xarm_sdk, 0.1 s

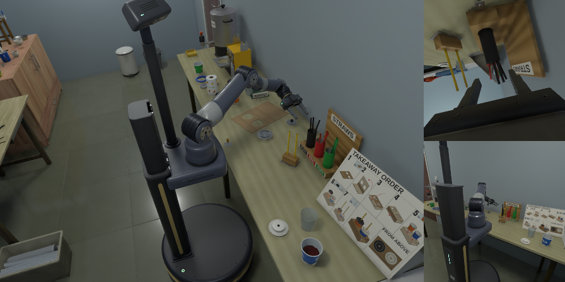R 649 104 964, 16 -92 -36, 98 17 -1, 61. Base. Camera -80 -1095 1938, 14 76 -63, 96 -26 -11
arm.set_servo_cartesian([649.4, 104.0, 964.1, -179.1, 68.8, 100.9])
arm.set_gripper_position(472)
base.move(0.0, 0.0, 0.0)

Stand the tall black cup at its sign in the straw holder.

finish()
